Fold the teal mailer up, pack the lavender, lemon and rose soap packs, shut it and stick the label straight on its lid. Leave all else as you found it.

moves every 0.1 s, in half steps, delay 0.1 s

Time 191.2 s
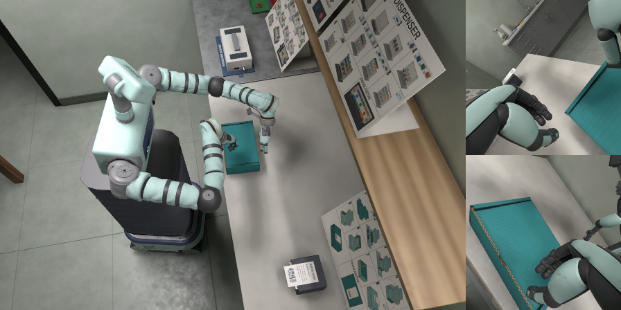C560 R475849452479597493592522531022t513522604i518557606m503558606e461801374 L516846450498600497506503600015t513474604i517447605m503446605e467824519

B497495487
hold
R503500510499500502500
hold
hold
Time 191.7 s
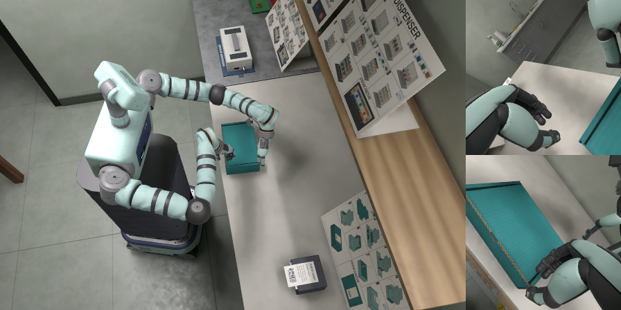C560 R474849445478597493594523526023t513522604i518558605m503558606e455802366 L514846441498600497511503599019t513476605i517444606m503445605e468824510

hold
hold
hold
hold
hold
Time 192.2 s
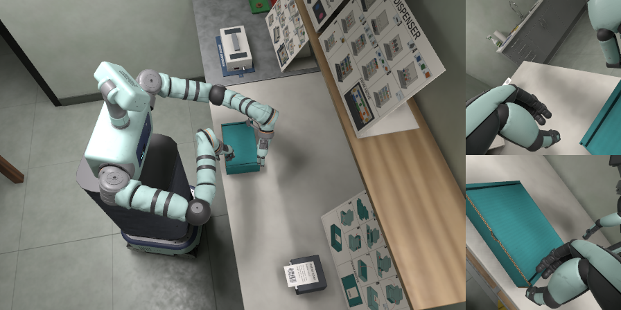C560 R473849444478597494594523526023t513522604i518558605m503558606e455802366 L513846440498600497511503599019t513476605i517444606m503445605e468824510

R498500499 L497500500
R498512499e508484499 L498512499e506506505
R498530499e516474500 L498530499e515518514
R500538500e519486502 L500542500e519530518
R500536500e518490504 L500538500e519532518
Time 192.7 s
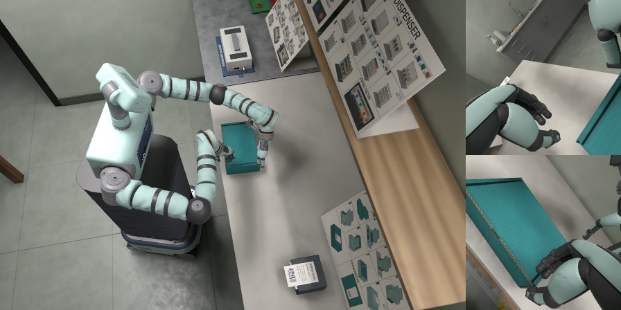C560 R473853444478597494594523526023t513522604i518558605m503558606e456799366 L513850440498600497511503599019t513476605i517444606m503445605e469826512

R498522499e513484505 L497522500e519522515
Re505474507 L494502501e514502511
L493490499
hold
R496498499
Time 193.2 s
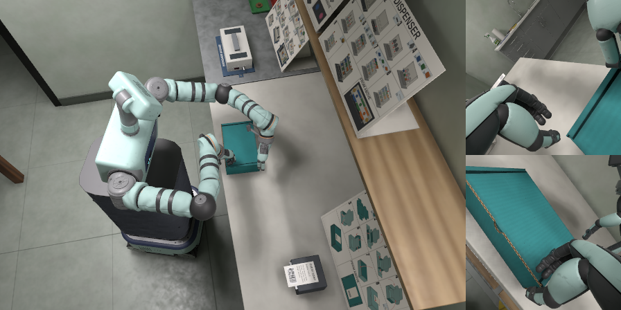C560 R474859444478597494594523526024t513522604i518558605m503558606e459794368 L514856440498600497511503599019t513476605i517444606m503445605e473830517

L500500500
R501498496503500500500
R512492461522494502500
R525486423542488502500
R531484399550486501500
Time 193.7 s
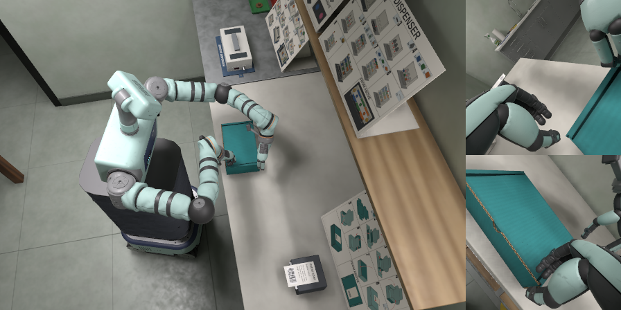C560 R475858441477597500593522529024t513522604i518558605m503558606e457797360 L514856440498600497511503599019t513476605i517444606m503445605e473830517

R531484395552486498500
R535486400550490491500
R537490404546494483500
R536494406544500476500
R538496406543506468500
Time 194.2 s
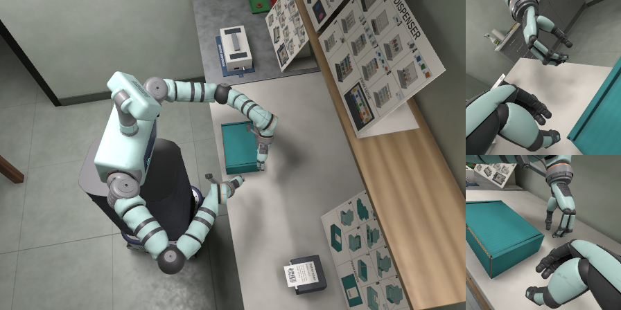C560 R484854416481589541589498545024t513521604i518558605m503558606e431810326 L513856440498600497511503599019t513476605i517444606m503445605e473830517

R538496406541510464500
R540498407538512464500
R540498407532514466500
R536496406525516469500
R531496405513520470500
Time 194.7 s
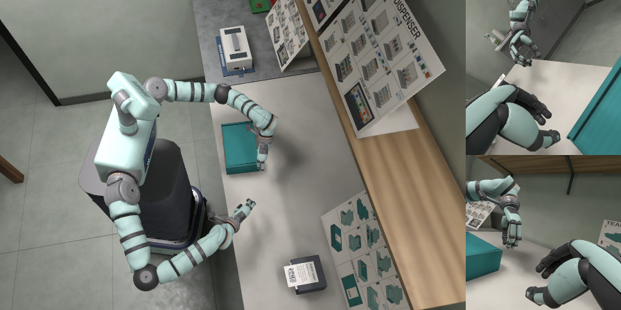C560 R497853391511570571585457530024t513521604i518558605m503558606e408829318 L513856440498600497511503599019t513476605i517444606m503445605e473830517

R529494408501524473500
R528490410493528477500
R528488410489528479500
R526490411489528479500e489518507
R526490411489528479500e493520509
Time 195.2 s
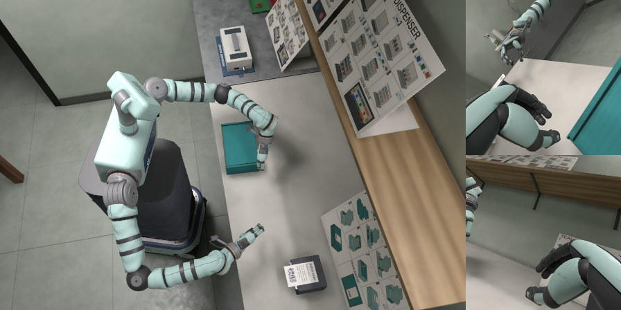C560 R506851364542563565576436512024t513521604i518558605m503558606e399842320 L513856440498600497511503599019t513476605i517444606m503445605e473830517

R528490410487528477500e500526516
R529488411487528477500e508532519
R528488413489530479500
R528490413489530479500
R528490413488528480500
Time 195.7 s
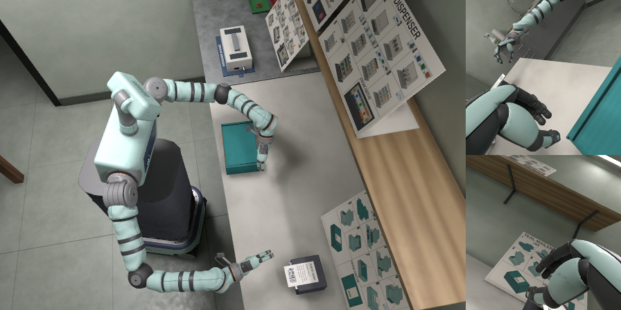C560 R515849338569557544563423502024t513521604i518558605m503558606e399849324 L513856440498600497511503599019t513476605i517444606m503445605e473830517

R527490417488528480500
R516492447491520485500
R505496484
hold
hold
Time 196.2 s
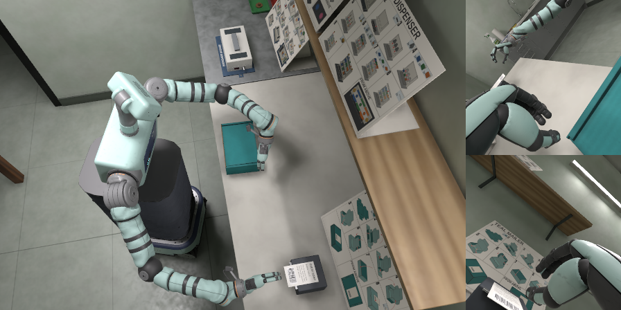C560 R521847321583550526552415498024t513521604i518558605m503558606e405855331 L513856440498600497511503599019t513476605i517444606m503445605e473830517

hold
R499496502
R503508502
R513530505
R522544507
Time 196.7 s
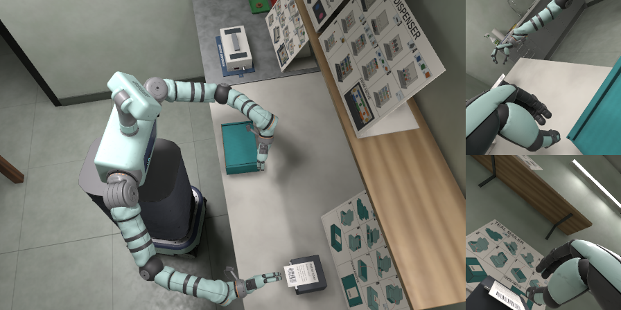C560 R522849321583550525552414498024t513521604i518558605m503558606e406856331 L513856440498600497511503599019t513476605i517444606m503445605e473830517

R525550507
R523542506
R522530507
R522516507
R521506506
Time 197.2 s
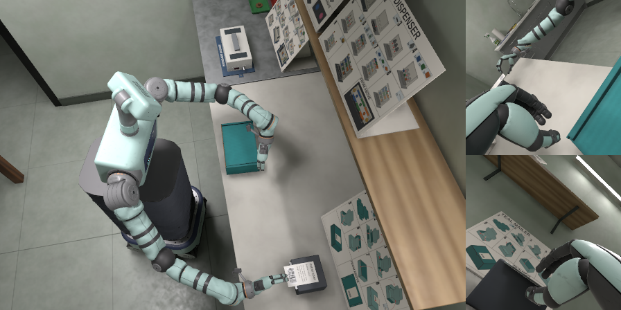C560 R530861322583549525552414498024t513521604i518558605m503558606e415860340 L513856440498600497511503599019t513476605i517444606m503445605e473830517

R521498506
R522496504
R518496504
hold
hold
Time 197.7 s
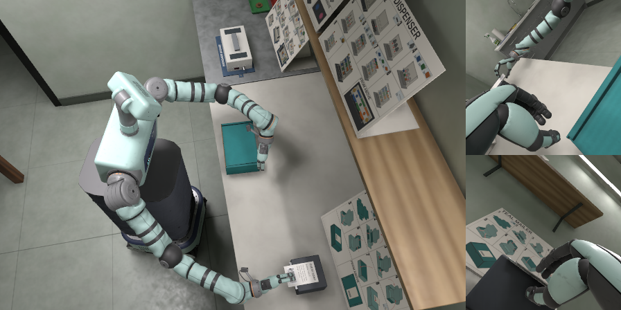C560 R536862323583550525552414498024t513521604i518558605m503558606e423857343 L513856440498600497511503599019t513476605i517444606m503445605e473830517

hold
hold
hold
R498494503
hold
hold
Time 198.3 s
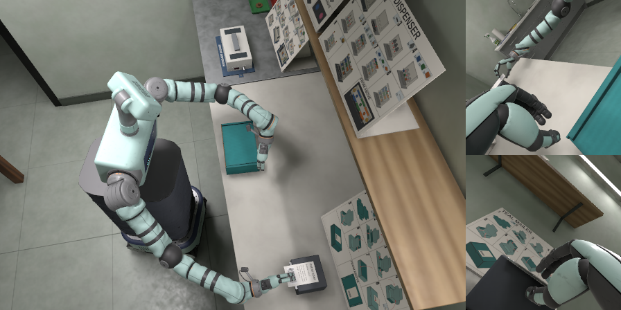C560 R535862323583550525552415498024t513521604i518558605m503558606e422857343 L513856440498600497511503599019t513476605i517444606m503445605e473830517

Rt500503500i500498500m500497500
R498496503t500505500i500495500m500494500
Rt500505500i500495500
Rt500505500i500495500m500494500
Rt500504500i500495500m500494500
Rt500504500i500495500m500498499
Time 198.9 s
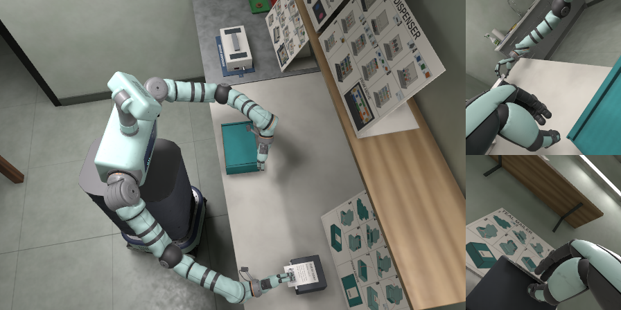C560 R535862323583550525552415498013t513526605i518553605m503552606e422857343 L513856440498600497511503599019t513476605i517444606m503445605e473830517

Rt500504500i500494500m500499499
Rt500504500i500494500
Rt500505500i500499500
Rt500505500i500500499
Ri500498499
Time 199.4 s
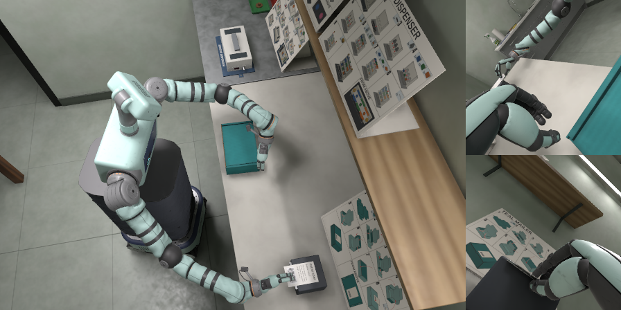C560 R535862323583550525552414498004t513532605i518547606m503551606e422857343 L513856440498600497511503599019t513476605i517444606m503445605e473830517

Rt500503498i500493498m500497499
Rt500507497i499490497m500496498
Rt501509496i499489497m500495498
hold
hold
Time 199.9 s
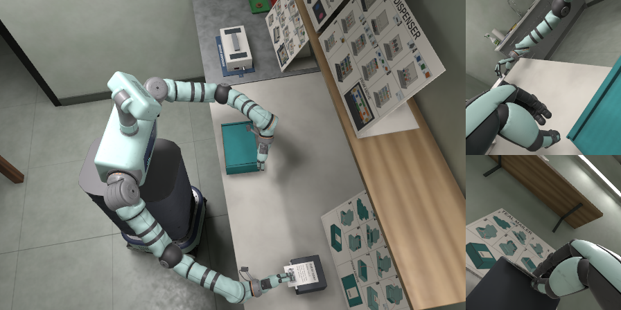C560 R535862323583549525552414498001t513535604i518546606m503550605e422857343 L513856440498600497511503599019t513476605i517444606m503445605e473830517

Ri499490496
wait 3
R497498500
R496488502e499490492
R496478502e495490486
R494468501
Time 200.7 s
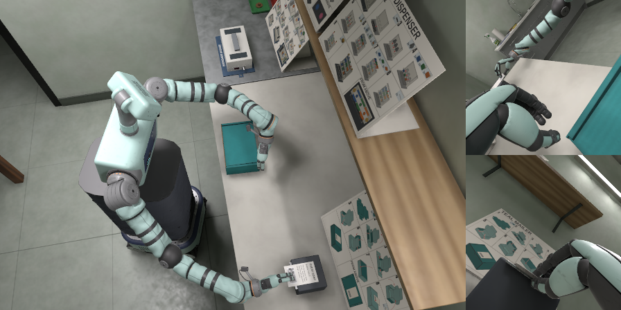C560 R535861323583549525552414497000t513536604i518545606m503549605e422857342 L513856440498600497511503599019t513476605i517444606m503445605e473830517

R492460501
R489450501t501506498i499493497m500499500
R489446501t501504499i499495498
R492442501t501505498i499494498
R492440501t501504498i500495498
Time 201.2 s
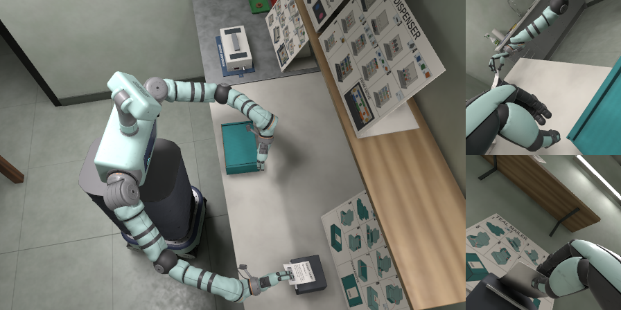C560 R534850323583550525552415498000t513536604i517544605m503548605e418854337 L513856440498600497511503599019t513476605i517444606m503445605e473830517

R492436501t501505498
R492436501
R493458502
hold
R498494503
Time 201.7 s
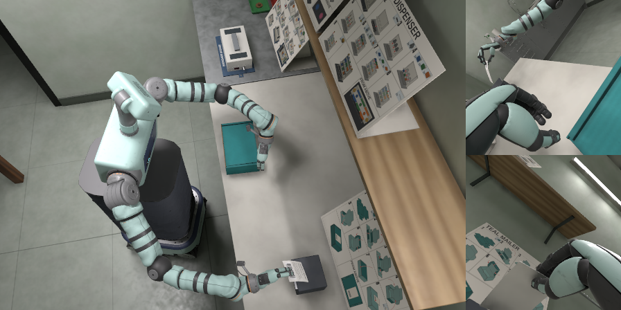C560 R532836323583550525552415498000t513535603i518543605m503548605e415847329 L513856440498600497511503599019t513476605i517444606m503445605e473830517

hold
R498494506499498502500 L496494505
R492478537487486507500e497464478 L487484533499498502500
R483458573472472516500e494432459 L478472567498498503500
R478450590463466522500t502506498i499495498e502418461 L472464585498498503500
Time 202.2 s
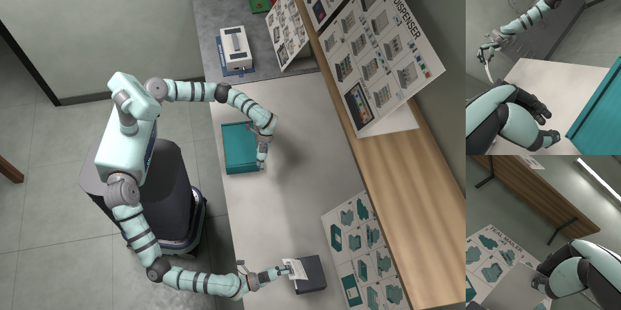C560 R532834326581553527554416504000t513535603i518543605m503548605e414844327 L513854442498600497510503599019t513476605i517444606m503445605e472830520

R478452592461464523500t502507498i499494498e515416471 L471464586496498505500
R478454592463464524500t502508497i499493497m500498499e525418484 L470464583496496505500
R480458591464466523500e534426496 L471468582498496506500
R477466591468476518500 L471476582501496506500
R473478593470488512500 L470488583503494502500
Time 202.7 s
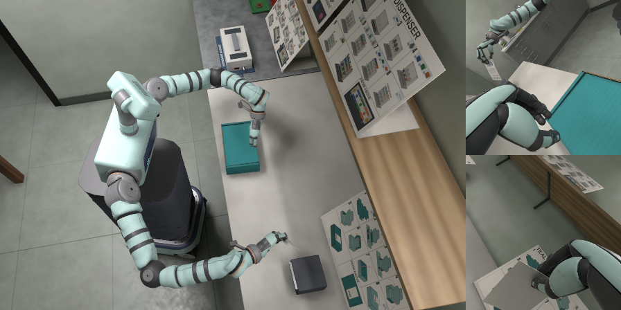C560 R526823351558577526561437549000t513536603i518543605m503548605e417821319 L505845465495600494507506600019t513476605i517444606m503445605e465826541

R472492595475500506500 L472498585508490499500
R468508597479512501500 L472510585512484497500
R465516597482518496500e517492508 L473518583514478495500
R466518598485522493500e532528520 L475518580514476495500
R468518597487524490500 L485510552510484497500
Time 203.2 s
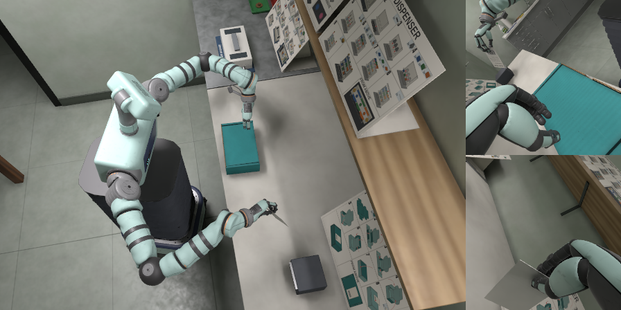C560 R518824376555584505566453559000t513536603i518544605m503548604e420811319 L498847488498600501493499600019t513476605i517444606m503445605e450822560

R467518594493522489500
R468518592501518488500
R467514591511516486500 L498498499
R462514590521512483500
R461514589525510481500
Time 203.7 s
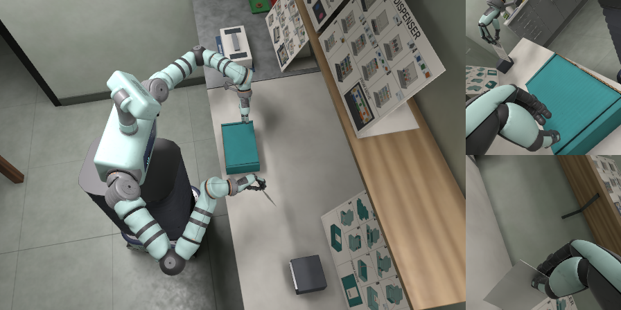C560 R510830402563577492571447546000t513536603i518544605m503548604e433827331 L496849495499600505486495599019t513476605i517444606m503445605e445820565

R462514587526510483500e522586576
R464514588526508483500e516580584
R464516591526508483500e506580589
R464516588526510483500e498572593
R462516590526510483500e493562593
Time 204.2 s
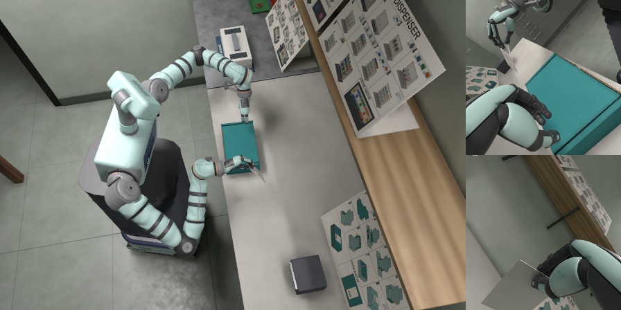C560 R500834428575566504564427524000t513536603i518544605m503548604e438851354 L496848495499600505486495599019t513476605i517444606m503445605e445820565

R462516590525508481500
R464516588526508480500
R464516588528508481500e481536589
R464514588526508483500e481524589
R465514584524508483500e478518587
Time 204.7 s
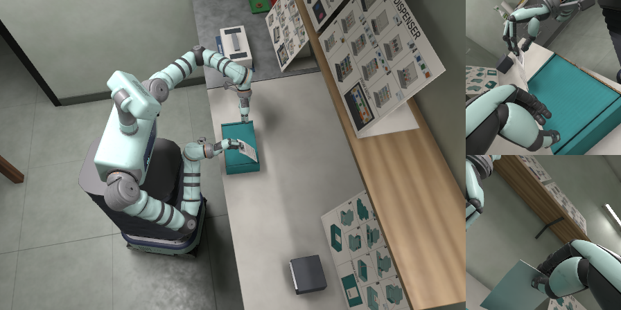C560 R491838454586550512551414497000t513536603i518544605m503548604e433865380 L496849495499600505486495599019t513476605i517444606m503445605e445820565

R476508553516504490500
R489500517507500495500
Rt502505498
Rt501504499i500494498m500499499
hold
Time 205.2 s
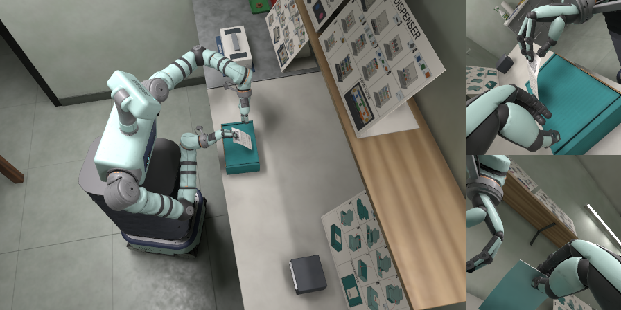C560 R486840466590541514543411485000t513536603i518543605m503548604e430868393 L496848495499600505486495599019t513476605i517444606m503445605e445820565

Ri499495498
Rm500499500
R499498494
hold
hold
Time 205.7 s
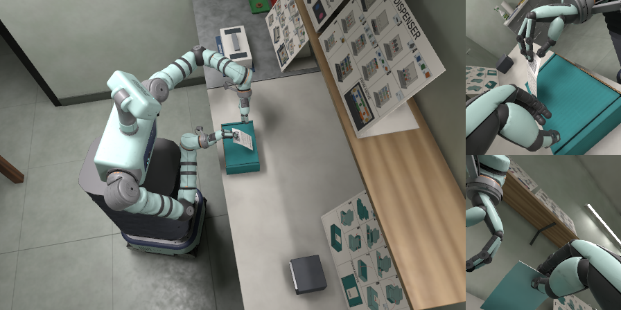C560 R486840466590541514543411485000t513535604i517544605m503548605e430868392 L496849495499600505486495599019t513476605i517444606m503445605e445820565

hold
R502506497504498501500 L498496499
R507516495507494501500
R504518495
R498520496
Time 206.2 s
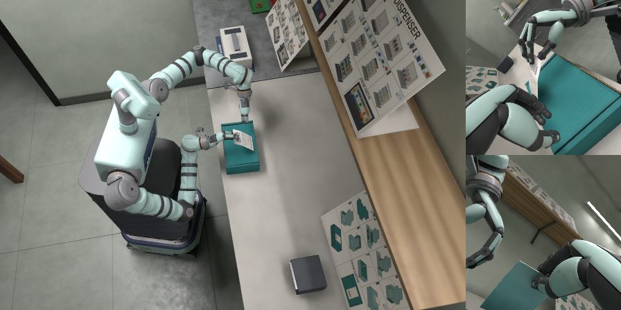C560 R487842466589541517544412484000t513535604i517544605m503548605e430868391 L496848495499600505486495599019t513476605i517444606m503445605e445820565

R488522499502500501500
R478522498 L497498495
R477524497499500504500e489510494 L495502471
R481526495499500507500e489508494 L494508447
R484528495501500511500 L494512437
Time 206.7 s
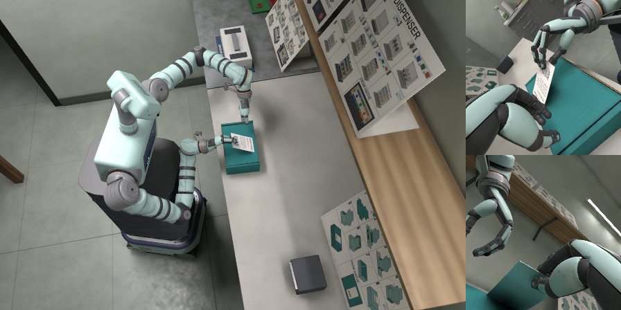C560 R484849465589543518545412483000t513535604i517544605m503548605e426871389 L496849492499600505486495599019t513476605i517444606m503445605e446821563

R485526496500498513500 L494510437
R488522499500498513500 L493512441
R491520498500500513500 L492514448
R494516498500498513500 L492518458
R496510499500498513500 L492520468
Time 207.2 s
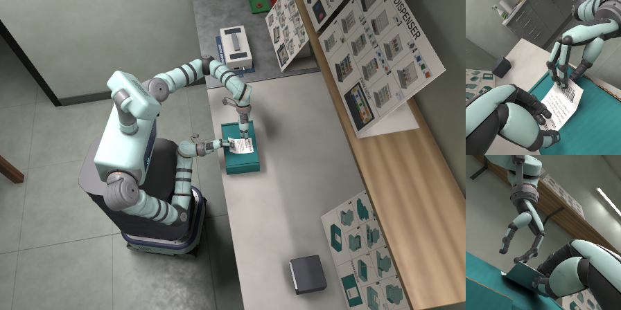C560 R481857465583552519555418483000t513535604i517544605m503548605e422874389 L495853476499600506486494599019t513476605i517444606m503445605e455826555

R496504499 L493522477
L495520486
L496518492
L498512496
L507506501
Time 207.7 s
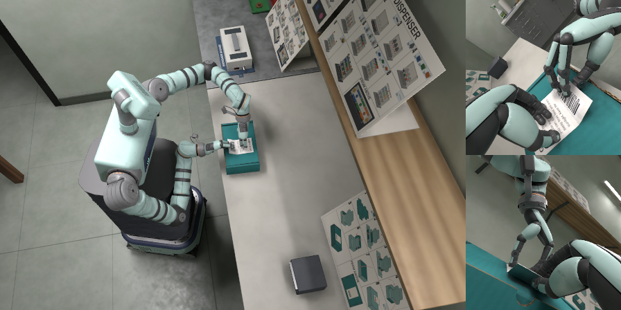C560 R481860465580557519560422484000t512535604i517543605m503548605e420874389 L494860471499600505486495599019t513476605i517444606m503445605e456831551

L519506502m500498500
Rt503507498i500494498 L525504504i500499500e505512487
R498496499499500502500t503508497 L526504503m500497501
Rt503508497i500493497m500498499 L526504503i500497501
Rt502507497 L523504503
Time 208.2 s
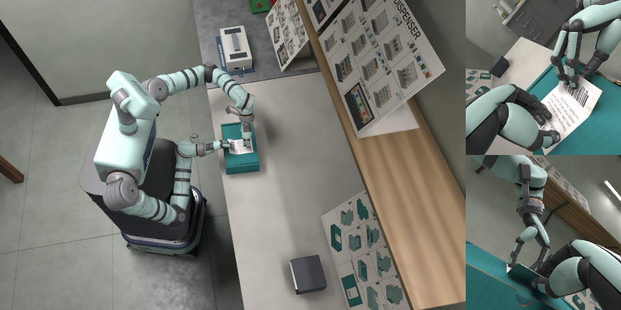C560 R480859465579558519560422484000t513535604i518543605m503548605e420874389 L498860471499600505487495599018t513477605i518447605m504446604e457832549

Rt502508497 L513496503i500496501m500497502
L502490501
L497490500i500497501
Li500501500
Rt502505499i499495499m500499500 Lm500501500
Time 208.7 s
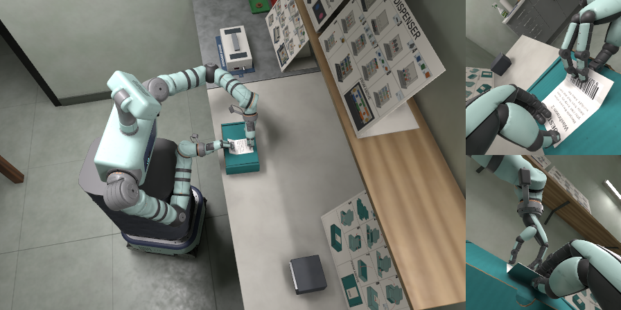C560 R481859465579558519561422484000t513535604i518543605m503548604e420874389 L502859471499600505486495599021t513477605i518443606m504443606e458831548

Lm500501499
Ri499495498
R498498499
L500496497
R501500498
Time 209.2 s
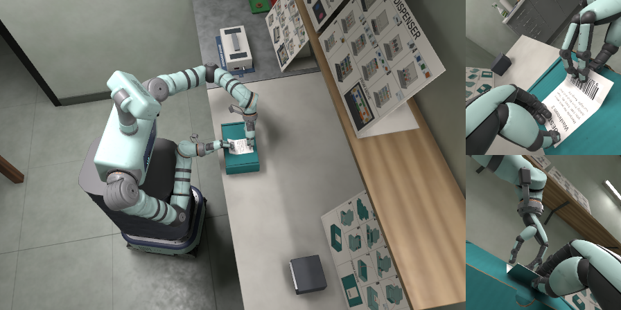C560 R480859465579558519561422484000t513535604i517543605m503548605e420874389 L502859471499600505486495599020t513477605i518444606m504444605e458831548

L497496498
hold
R498498499
Rt502507497i500494498
R498496499t501504499i500497499 L490496497
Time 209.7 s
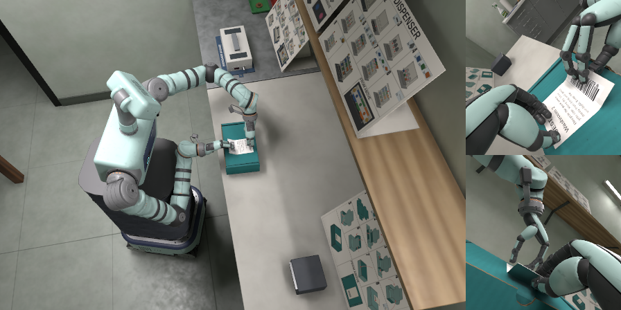C560 R481860465579558519561422484000t513535604i517543605m503548605e420874389 L501859471499600505486495599020t513477605i518444606m504444605e458831548

R498494499t500500501i499500500m500499500 L475496496
R498490499t500499500i500501500m500501500 L465498496
R498490499t500498500i500502500m500502500 L465500496
R498490499t500498499i500503500m500503500 L474502497
R497492498t500497500i500503500m500504500 L487508497
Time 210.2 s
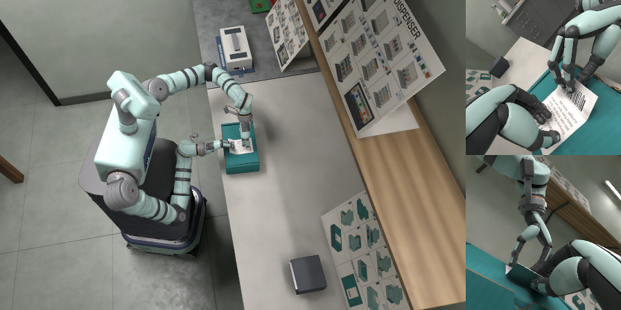C560 R481859465579558519561422485000t513534605i517544605m503548605e420874389 L495859471499600505486495599020t513477605i518444606m504444605e456831551

R490494497t500492500i500507500m500505500 L494510498
R474494495t501492500m500503500e494504498
R461494495t501494499i500505500m500501500e488508496
R457494497e481510498 Li500497501
R458496495e480512500
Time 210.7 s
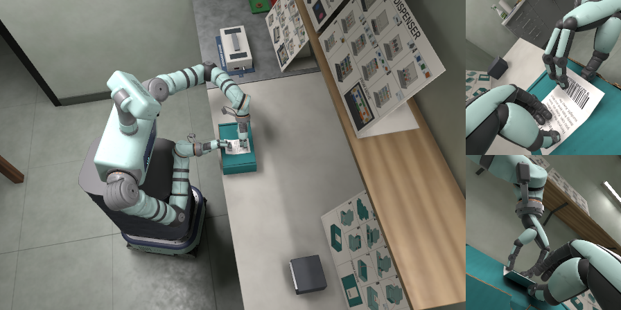C560 R476858464579558519560422485016t513524605i517552605m503553605e419875389 L494860470499600505486495599018t513477605i518447605m504445604e456831551

R458498495e478512498 Li500496501
R463508499t500501500e478510498 Lm499499502
R470522502t500501500e481508495 Li499495501m499498502
R480536502t499500500e485508493 Li499495501
R489546504t499493502e488506493 Li499495501
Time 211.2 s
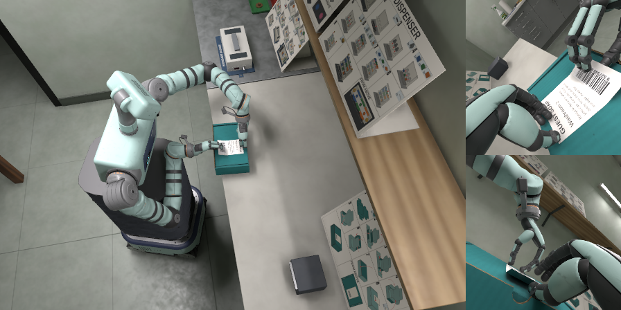C560 R467860464580557519560422484009t514532603i517553605m503553605e413878388 L494860470499600505487495599019t513477605i518446605m503445605e456831551

R501546506t497483504 Li500495501m500498501
R512546504t497475506m501494499 Li500495501
R516544505t496469507i500495499m501490499 L496506499m501498501
R504500501500500500500t495464508i500492499m501487498 L504502501i501495501
Rt494459508i500491498m500485497 Lm501498501
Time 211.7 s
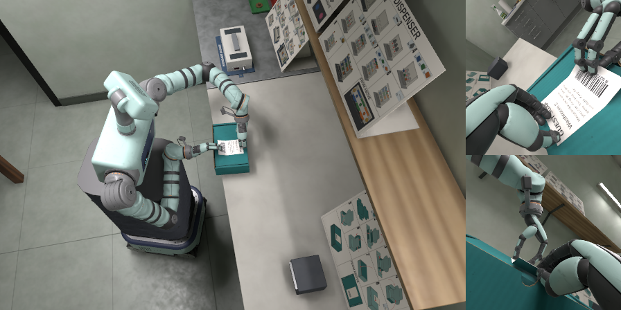C560 R465863464580557519560422483000t516548597i518558606m504562607e412878388 L492860470500600505486495599020t513477605i517444605m503445605e455832551

Rt494461505m500487496 L508502503500500500500
Rt495462504i500499500
Rt495462503i500502501m500492497
R500516503t495462502i500503501m500494497
R500510503 L500504500i500498501
